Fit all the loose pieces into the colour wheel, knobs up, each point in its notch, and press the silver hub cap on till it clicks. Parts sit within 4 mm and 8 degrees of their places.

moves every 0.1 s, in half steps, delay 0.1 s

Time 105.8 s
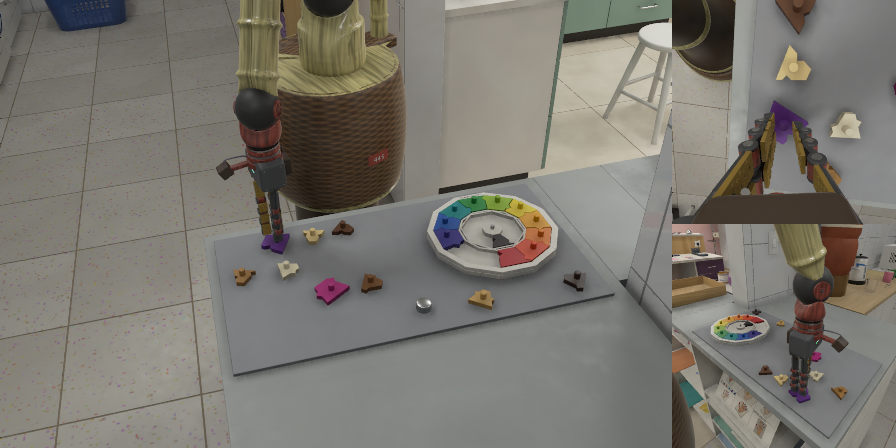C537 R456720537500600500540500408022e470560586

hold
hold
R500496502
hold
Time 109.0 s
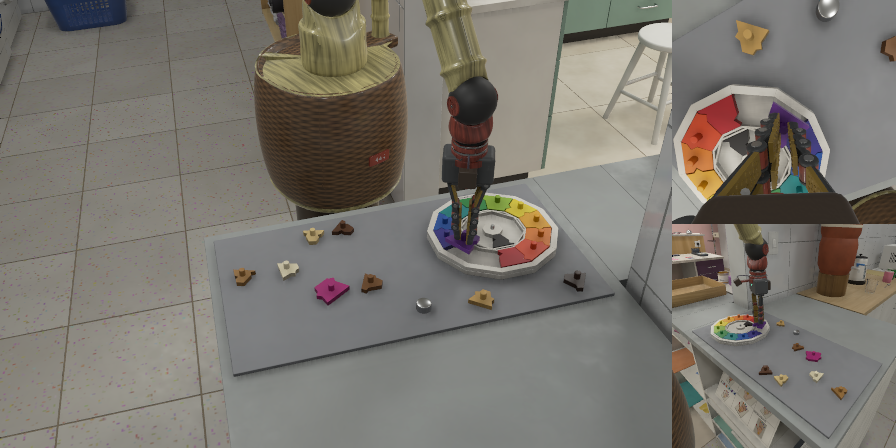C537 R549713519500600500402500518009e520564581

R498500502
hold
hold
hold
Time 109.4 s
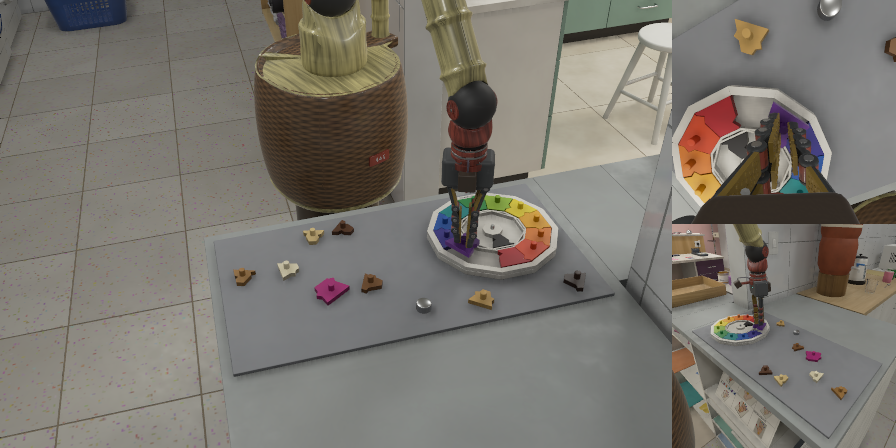C537 R549714519500600500402500518009e521565581

Re510502483
hold
hold
hold
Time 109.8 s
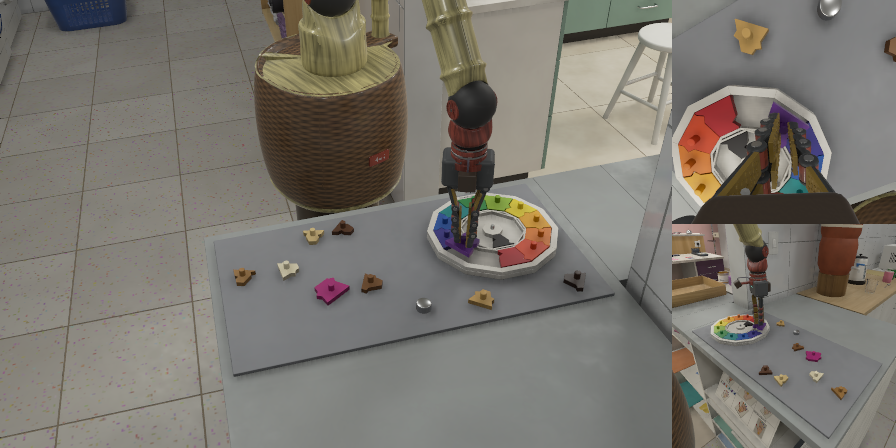C537 R549714519500600500402500518009e521564580

R498500500
R496502501500498500500
R496504501
R498506500
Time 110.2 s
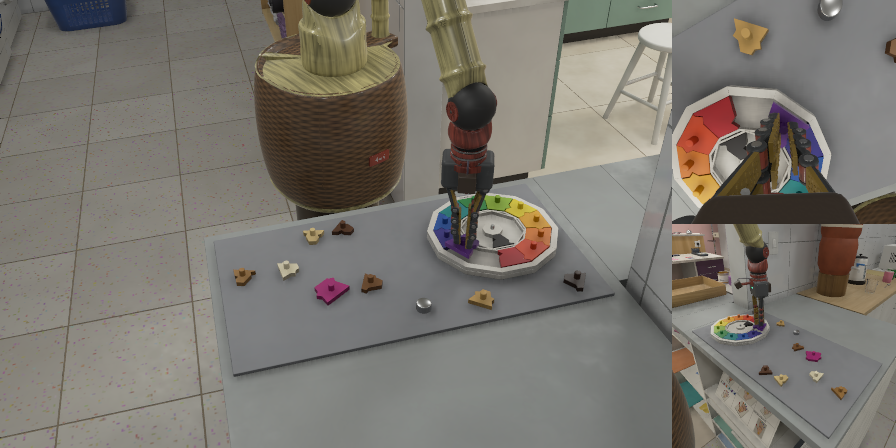C537 R549715519500600500402500518009e521565580

R500506502
R500506502
R500504502
R498506502
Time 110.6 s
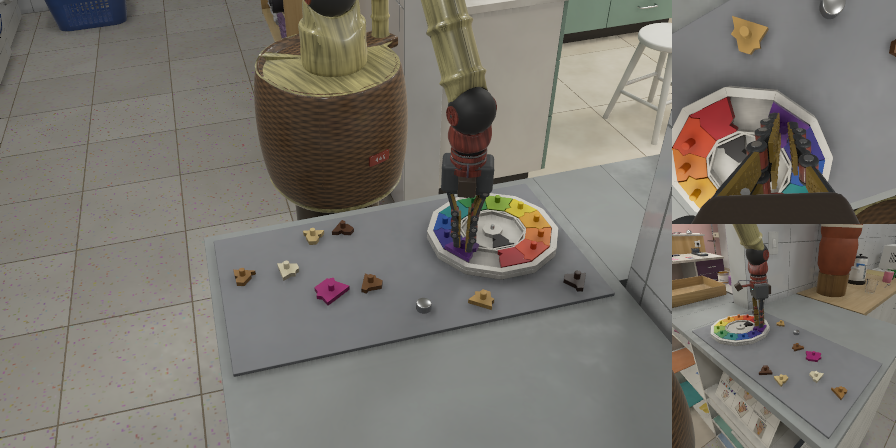C537 R549717519500600500402500517009e521566579

R498506502
R498506502
hold
hold
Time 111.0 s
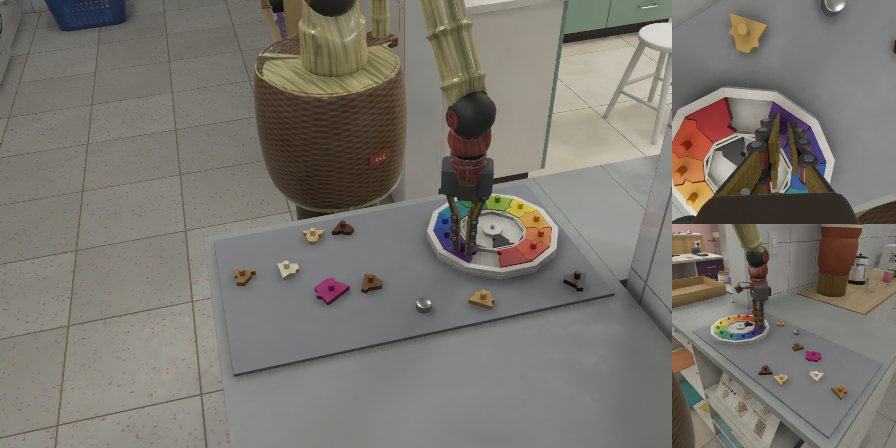C537 R549719519500600500402500517009e522567578

hold
hold
R498498500
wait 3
R496498502500500500515
R496498502500500500512
hold
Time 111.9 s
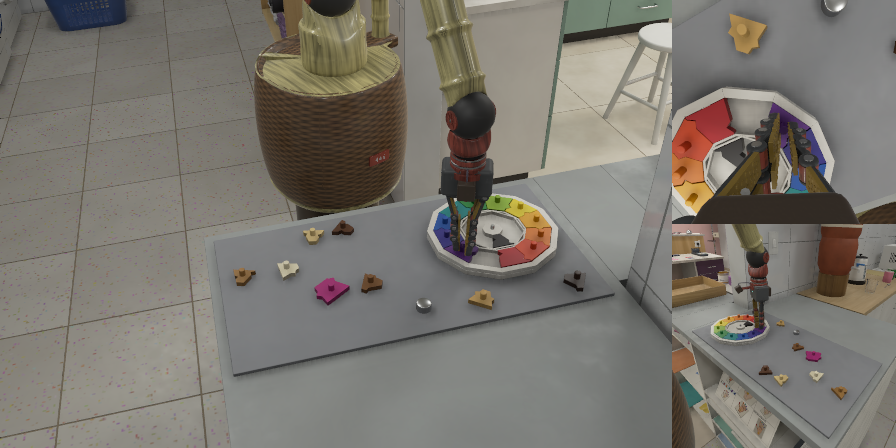C537 R549719519500600500402500517009e522567578

hold
R500496500
hold
hold
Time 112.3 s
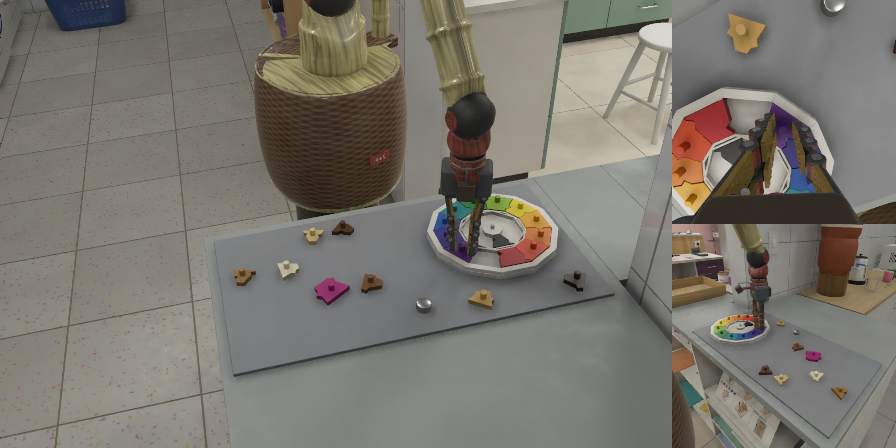C537 R549719519500600500402500517022e522568578

hold
R498490502
R496482502
R492466501500496500500
R486454498500490500500
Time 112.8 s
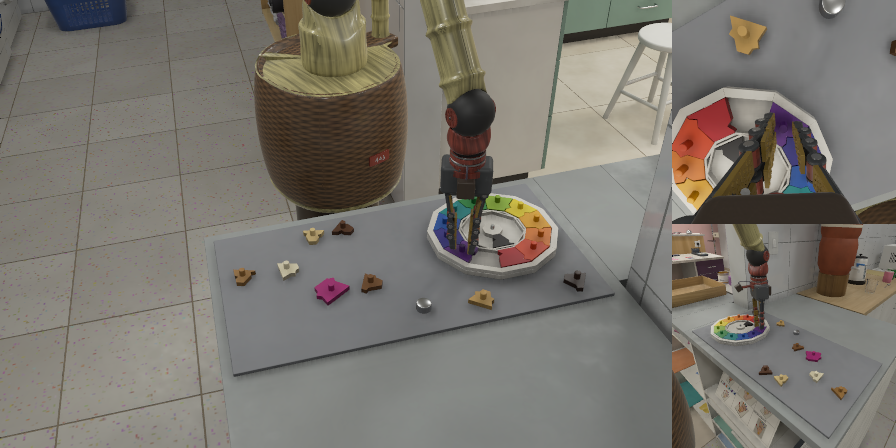C537 R548717519500600500401500517022e521567579

R462458489500474500500
R435476482500458500500
R405490470500438500500
R384496462500424500500
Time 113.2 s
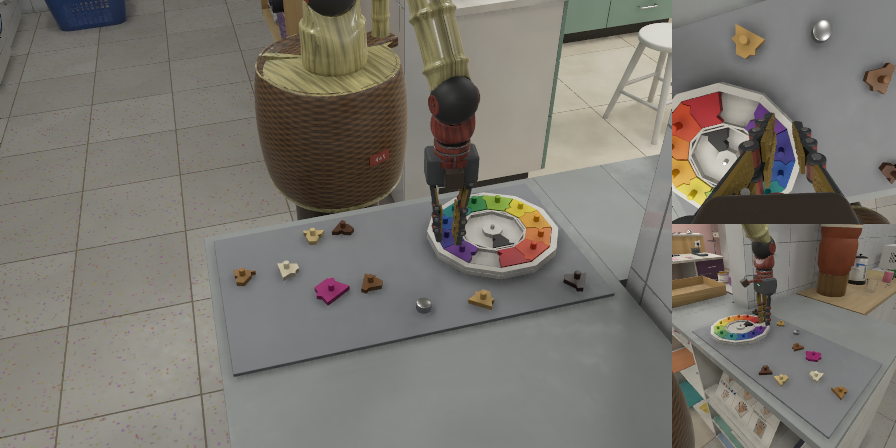C537 R539710516500600500400500493022e516562581

R372496462500416500500
R370496462498412502500
R372496462498412502500
R374498463498414502500
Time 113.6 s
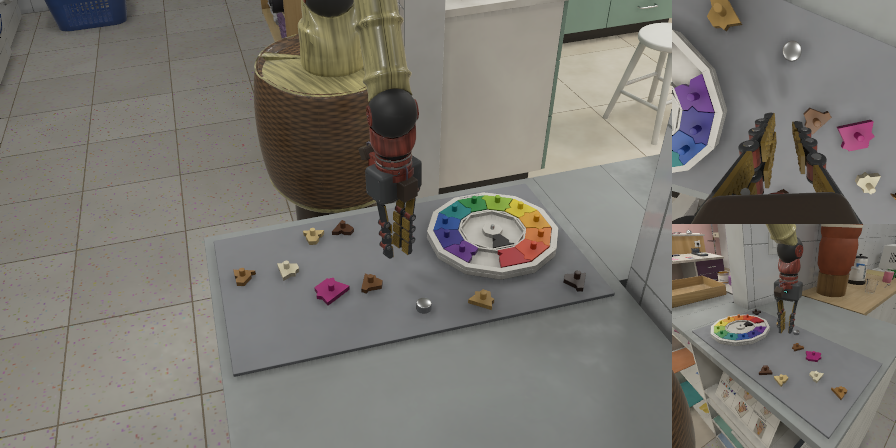C537 R512710507501600500423501436022e502562576

R383500464498420502500
R395502469498428502500
R423508479498446502500
R452514488498466502500
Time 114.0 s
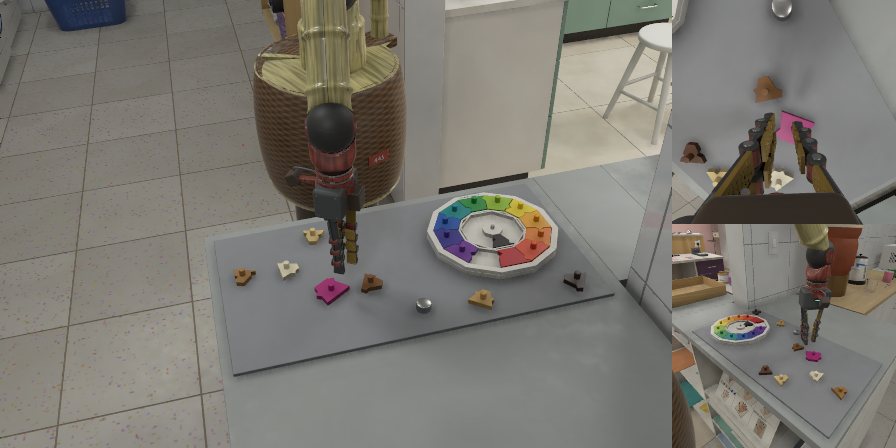C537 R488711500501600500468501405022e489565572

R479518497498482502500
R494516499
R500510500
R500504502500500502500
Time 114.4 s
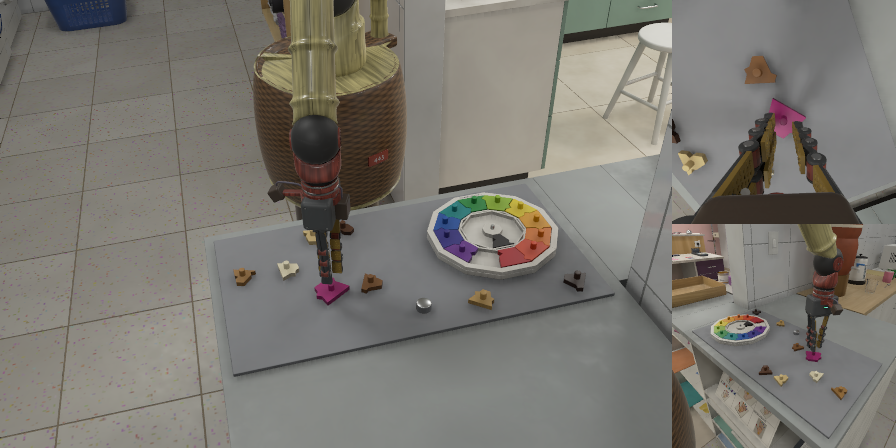C537 R484715498501600500480500402022e486568569

hold
hold
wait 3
R502496504
hold
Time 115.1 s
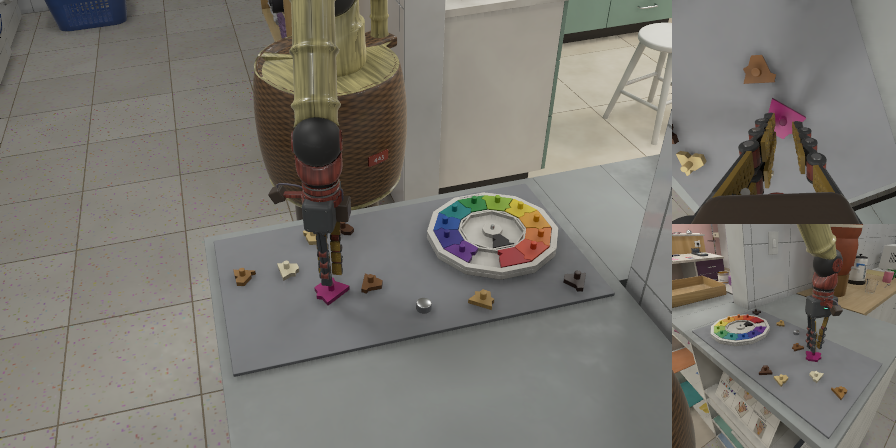C537 R484716498500600500480500402022e486569569

hold
hold
R501502504
R501510504
R501520504
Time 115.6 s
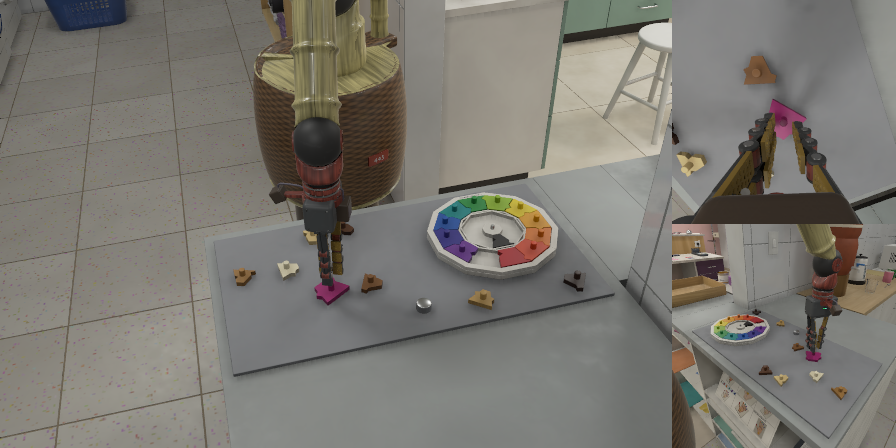C537 R484716499500600500480500402022e486569569

R500524502500500500485
R500520502
R500512502
R501502504498500500500
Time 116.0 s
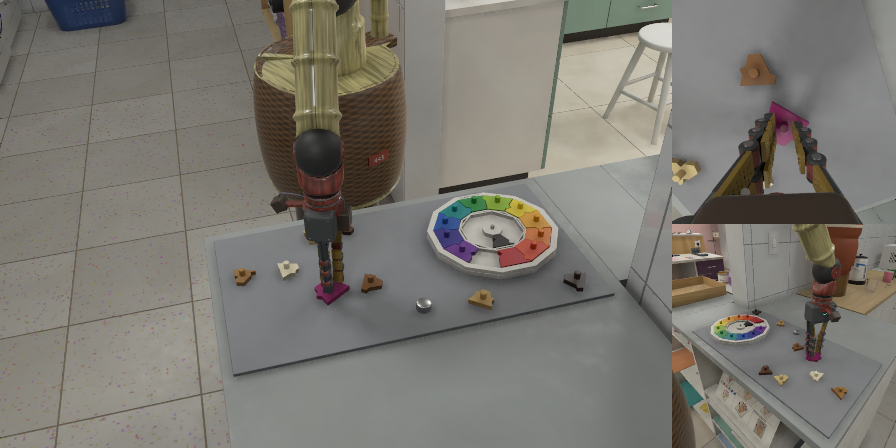C537 R484721499500600501480501402022e486572566

hold
hold
hold
hold
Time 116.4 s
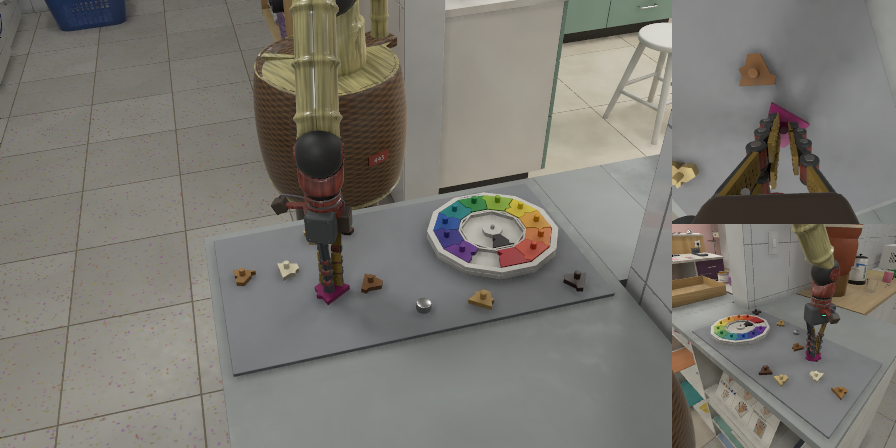C537 R484722499500600500480500402010e486572566

R500496502500500500496
R500496502
hold
hold
R501486504
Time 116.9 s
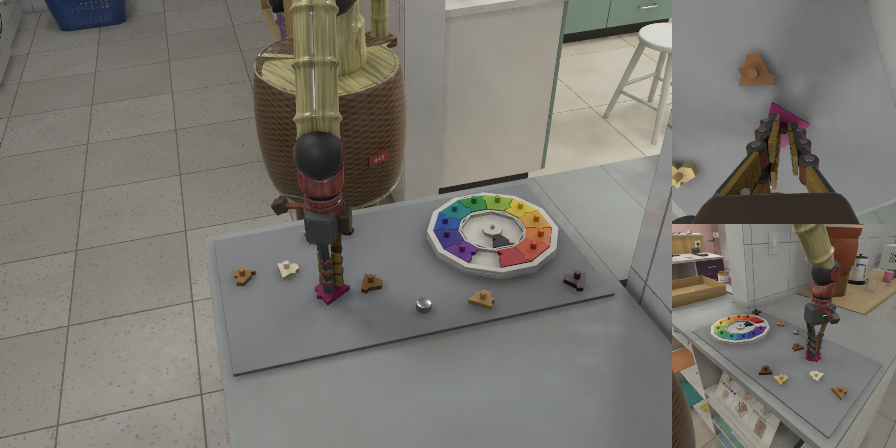C537 R484722499500600500480500402010e486573566

R502472504
R506446503500502500500
R515430506500506500500
R539438509500516500500
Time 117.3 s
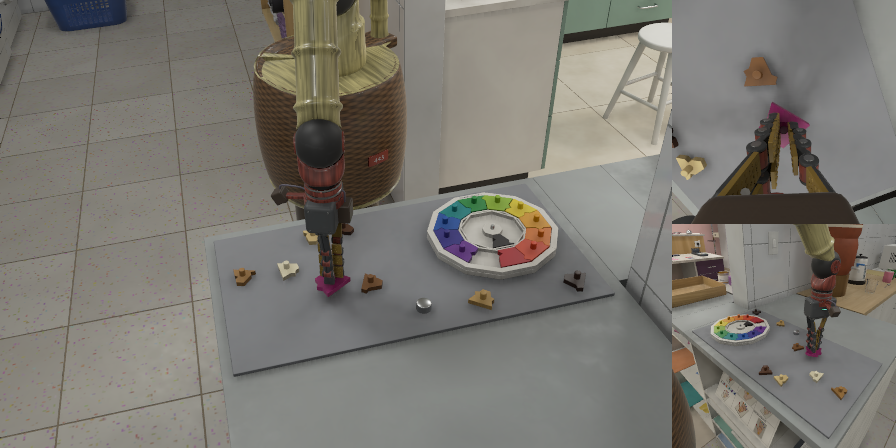C537 R485715499500600500479500402010e486569569

R568460516500528500500
R599482520502540500500
R620492523502548500500
R630498526500552498500
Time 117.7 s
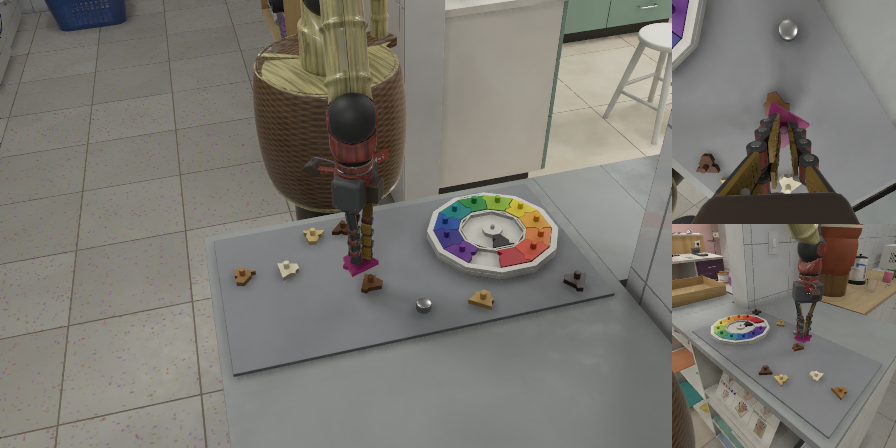C537 R501708502499600500456500410010e494563574

R632496528500554498500
R633494530500556498500
R632496528500556498500
R632496528500554498500
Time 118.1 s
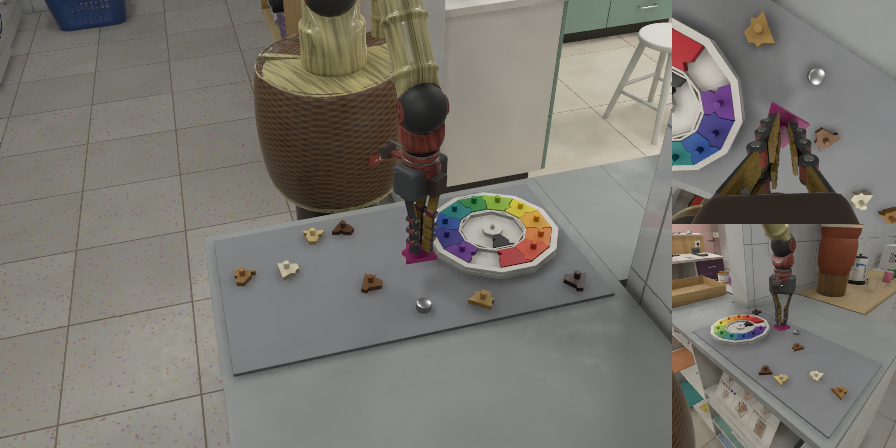C537 R530708507499600500424499435010e508563577

R626498526500552498500
R606500523499544496500
R581502518499536496500
R550508510499522496500
